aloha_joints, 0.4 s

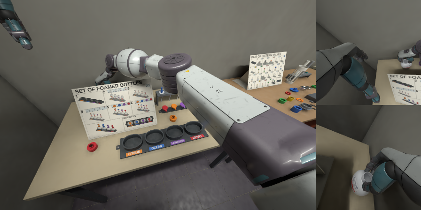R joints 115 0 -103 39 122 -49 -40, 931 189 106, 0 0 -100, 36 93 0, 32, tips 22 30 153, 33 83 155, 9 82 155. L joints -4 131 52 107 91 -83 79, 700 300 501, -2 0 -100, -85 -52 1, 119, tips 21 14 152, 30 -130 154, 6 -130 154. Torso joints 442. Base. Head -14 44. Camera 214 -20 581, 70 -18 -69, -25 -97 0
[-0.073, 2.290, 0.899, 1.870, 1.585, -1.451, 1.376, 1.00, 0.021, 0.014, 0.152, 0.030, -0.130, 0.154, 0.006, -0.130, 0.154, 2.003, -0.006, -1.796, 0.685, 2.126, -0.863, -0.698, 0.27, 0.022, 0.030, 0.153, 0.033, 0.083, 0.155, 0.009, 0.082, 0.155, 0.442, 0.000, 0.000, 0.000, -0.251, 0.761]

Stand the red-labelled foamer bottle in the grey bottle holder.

[-0.071, 2.290, 0.900, 1.871, 1.586, -1.452, 1.376, 1.00, 0.021, 0.014, 0.152, 0.030, -0.130, 0.154, 0.006, -0.130, 0.154, 2.082, 0.034, -1.822, 0.768, 2.154, -0.877, -0.646, 0.14, 0.023, 0.044, 0.150, 0.032, 0.076, 0.153, 0.009, 0.076, 0.153, 0.441, 0.000, 0.000, 0.000, -0.251, 0.761]
